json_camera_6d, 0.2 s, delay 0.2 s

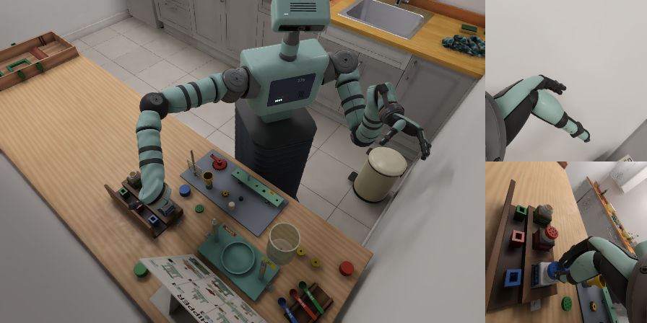R -283 128 1046, -2 62 78, -16 -77 61, 15, tips 13 26 105, 18 53 106, 3 54 106. L 409 -35 753, -48 75 -45, -87 -32 38, 81, tips 13 10 103, 18 -89 104, 3 -89 105. Base. Camera 1896, 2 -63 -78
{"right": {"position": [-0.283, 0.128, 1.046], "rotation": [-0.986, 0.117, -0.116, -0.164, -0.774, 0.612], "gripper": 0.015, "thumb": [0.013, 0.026, 0.105], "index": [0.018, 0.053, 0.106], "middle": [0.003, 0.054, 0.106]}, "left": {"position": [0.409, -0.035, 0.753], "rotation": [-0.141, -0.571, -0.809, -0.867, -0.323, 0.379], "gripper": 0.081, "thumb": [0.013, 0.010, 0.103], "index": [0.018, -0.089, 0.104], "middle": [0.003, -0.089, 0.105]}, "base": [0.000, 0.000, 0.000]}

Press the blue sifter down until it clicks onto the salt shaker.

{"right": {"position": [-0.283, 0.128, 1.046], "rotation": [-0.986, 0.117, -0.116, -0.164, -0.774, 0.612], "gripper": 0.000, "thumb": [0.016, 0.053, 0.092], "index": [0.016, 0.035, 0.098], "middle": [0.003, 0.044, 0.101]}, "left": {"position": [0.409, -0.035, 0.753], "rotation": [-0.141, -0.571, -0.809, -0.867, -0.323, 0.379], "gripper": 0.081, "thumb": [0.013, 0.010, 0.103], "index": [0.018, -0.089, 0.104], "middle": [0.003, -0.089, 0.105]}, "base": [0.000, 0.000, 0.000]}
